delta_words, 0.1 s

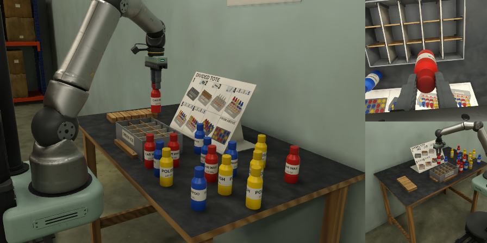R -106 237 1317, 0 100 -1, -52 0 85, 25. Base. Camera 482, 0 28 96, 100 -1 0

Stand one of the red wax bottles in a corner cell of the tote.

R left 26 down 12 away 39 tipaway 0 close 25 B500500500
